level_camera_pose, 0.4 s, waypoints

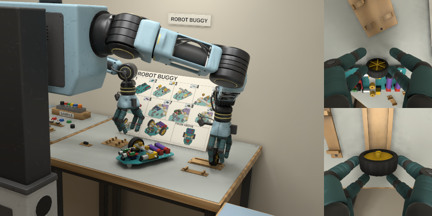R 226 491 1227, 0 100 0, 45 0 89, 59, tips 19 -37 131, 19 39 131, -19 24 130, -19 -24 131. L -111 447 1372, 4 100 -6, 80 0 60, 38, tips 19 27 131, 19 -27 131, -19 -27 131, -19 27 131. Base. Camera 534, 1 25 97, 100 -4 0
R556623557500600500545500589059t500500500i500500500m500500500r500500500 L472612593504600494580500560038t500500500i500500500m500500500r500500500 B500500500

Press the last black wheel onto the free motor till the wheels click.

R557621557500600500545500589041t500544482i500440468m500456475r500544475 L472612593504600494580500560039t500501500
